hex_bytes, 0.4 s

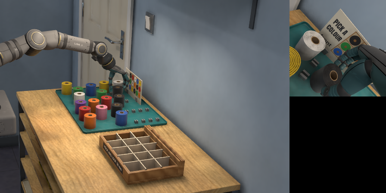R -75 746 2103, 0 100 0, 92 0 39, 49, tips 13 8 105, 18 70 105, 3 69 105. Base. Camera 803, 2 35 94, 100 -7 0

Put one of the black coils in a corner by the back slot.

7F57FF80E800800800A3B8028138008007D38008017C4801800800800
